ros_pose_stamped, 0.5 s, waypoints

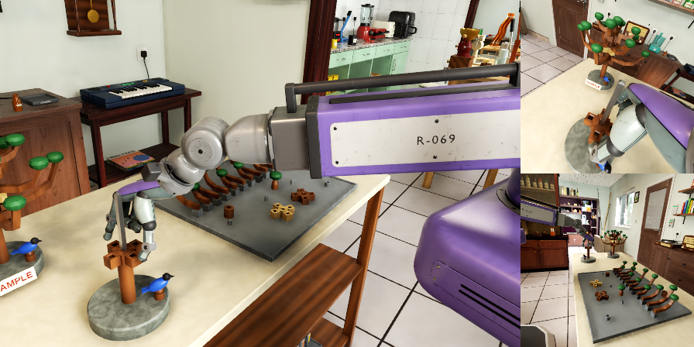R 486 469 141, -13 33 -93, 94 33 -1, 47, tips 15 2 122, 15 92 122, 6 36 87, -9 31 78, -19 32 70. Base. Camera -75 624 531, 72 -55 -42, -59 -81 5
pose: {position: {x: 0.4859, y: 0.4694, z: 0.1407}, orientation: {x: -0.570, y: -0.801, z: -0.101, w: 0.151}}
gripper: {position: 0.0471}
thumb: {thumb_x: 0.0150, thumb_y: 0.0022, thumb_z: 0.1216}
index: {index_x: 0.0152, index_y: 0.0923, index_z: 0.1216}
middle: {middle_x: 0.0064, middle_y: 0.0362, middle_z: 0.0866}
ring: {ring_x: -0.0087, ring_y: 0.0313, ring_z: 0.0781}
little: {little_x: -0.0187, little_y: 0.0320, little_z: 0.0705}
base: {forward: 0.0000, left: 0.0000, turn_left: 0.000}

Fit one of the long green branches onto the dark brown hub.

pose: {position: {x: 0.5006, y: 0.4498, z: 0.1718}, orientation: {x: -0.570, y: -0.801, z: -0.102, w: 0.151}}
gripper: {position: 0.0474}
thumb: {thumb_x: 0.0150, thumb_y: 0.0020, thumb_z: 0.1215}
index: {index_x: 0.0152, index_y: 0.0924, index_z: 0.1217}
middle: {middle_x: 0.0064, middle_y: 0.0361, middle_z: 0.0867}
ring: {ring_x: -0.0087, ring_y: 0.0311, ring_z: 0.0778}
little: {little_x: -0.0184, little_y: 0.0323, little_z: 0.0708}
